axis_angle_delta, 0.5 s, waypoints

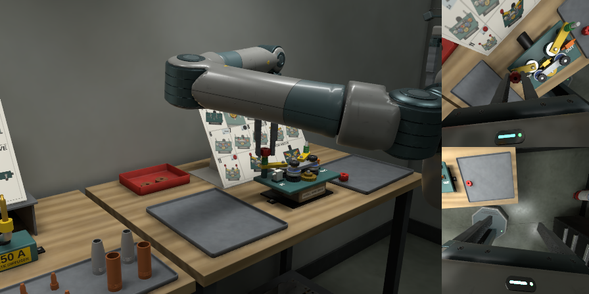R 433 -350 321, 0 0 -100, 0 -100 0, 128. L 543 233 141, 0 0 -100, -37 -93 0, 30. Base. Camera -433 881 499, 85 -44 -29, -46 -89 1

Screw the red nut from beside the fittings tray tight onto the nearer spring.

right position: 0.0 0.0 0.0; rotation: -0.26 -0.74 0.62 0.1
left position: 0.0 0.0 0.1; rotation: 0.00 0.00 -1.00 30.9; gripper: 4.5
base: 0.0 0.0 0.0
